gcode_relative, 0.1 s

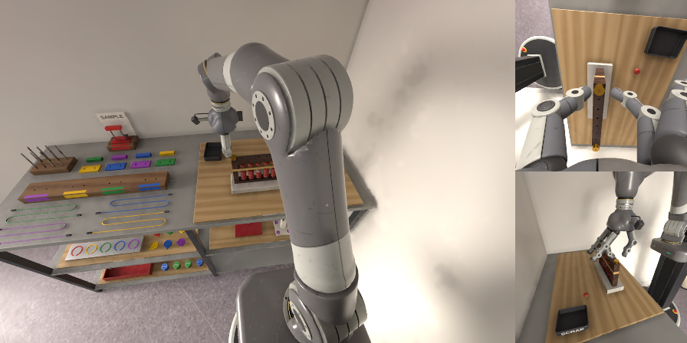R 601 170 251, 1 0 -100, 100 -2 1, 33, tips 0 -30 176, 30 122 160, 0 27 178, -30 122 159. Base. Camera 17 144 774, 65 -10 -76, -15 -99 0

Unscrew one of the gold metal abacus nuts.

G91 G1 X-4.8 Y-8.5 Z0.0 A0.1 B0.4 C-1.2 S33.8
M100 (base) 6.7 0.0 0.8
